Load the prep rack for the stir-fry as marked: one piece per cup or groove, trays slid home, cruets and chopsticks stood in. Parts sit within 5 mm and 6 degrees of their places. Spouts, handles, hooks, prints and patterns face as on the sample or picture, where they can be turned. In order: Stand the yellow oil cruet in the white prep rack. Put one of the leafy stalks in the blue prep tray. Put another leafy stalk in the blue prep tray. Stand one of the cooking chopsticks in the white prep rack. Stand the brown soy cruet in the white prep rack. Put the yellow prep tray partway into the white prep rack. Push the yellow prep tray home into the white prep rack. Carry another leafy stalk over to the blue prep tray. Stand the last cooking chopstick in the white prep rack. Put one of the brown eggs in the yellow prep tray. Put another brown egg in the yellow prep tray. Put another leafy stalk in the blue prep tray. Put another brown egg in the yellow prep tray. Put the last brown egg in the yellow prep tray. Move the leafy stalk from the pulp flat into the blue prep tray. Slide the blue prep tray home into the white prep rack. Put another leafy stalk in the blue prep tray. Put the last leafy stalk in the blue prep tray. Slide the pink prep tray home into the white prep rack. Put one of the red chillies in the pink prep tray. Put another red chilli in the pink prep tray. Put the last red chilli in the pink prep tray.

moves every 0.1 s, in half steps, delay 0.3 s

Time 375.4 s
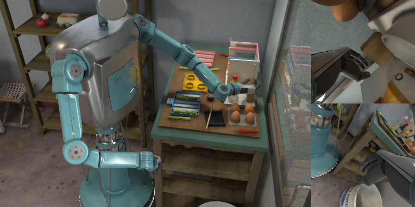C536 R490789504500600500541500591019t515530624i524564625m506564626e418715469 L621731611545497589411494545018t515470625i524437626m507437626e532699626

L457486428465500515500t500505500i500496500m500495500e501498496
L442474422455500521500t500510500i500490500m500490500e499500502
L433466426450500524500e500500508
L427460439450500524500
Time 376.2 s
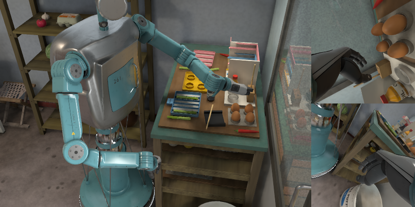C536 R490789504500600500541500591019t515530624i524564625m506564626e418715469 L601725585541548577413496549037t515479625i524427626m507428626e532699625

L422478560451498528500
L433482577451500526500e452478624
L448486585454500525500e441462633
L465492584458500524500e432452622
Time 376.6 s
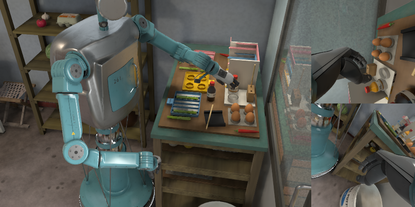C536 R490789504500600500541500591019t515530624i524564625m506564626e418715469 L582719588528581552414498551037t515479625i524427626m507427626e528701638

L478504575463502523500e425458602
L485524564463502523500e417486571
L492538552466500520500e423512539
L500542531475500514500
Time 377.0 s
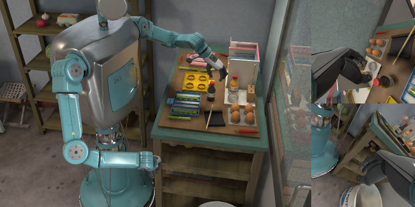C536 R490788504500600500541500591019t515530624i524564625m506564626e418715469 L571718604513597522415499552037t515479625i524427626m507427626e515694665

L503536513488500507500
L501520502
hold
hold
